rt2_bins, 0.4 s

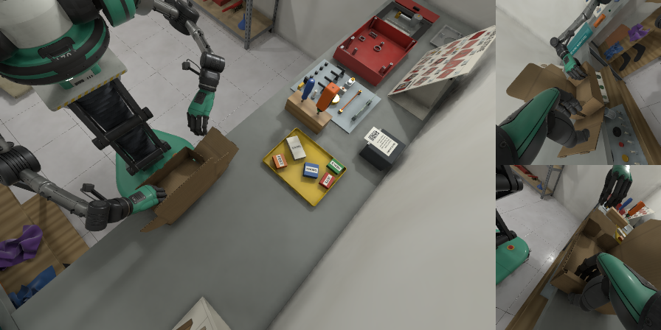R 470 -86 852, 0 1 -100, -7 100 1, 32, tips 15 23 125, 21 70 125, 4 70 125, -13 70 122, -27 72 109. L 396 210 943, 25 -12 -96, -29 94 -19, 38, tips 16 -20 125, 21 -73 126, 3 -74 125, -12 -74 122, -27 -76 109. Base. Camera 813 1 1673, -24 30 -92, 68 73 6

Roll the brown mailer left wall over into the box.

0 128 128 128 128 128 128 174 128 128 128 129 128 127 128 128 128 128 128 128 128 128 128 98 164 120 101 152 170 153 128 128 128 128 128 128 128 128 128 128 128 128 128 128 128 128 128 128
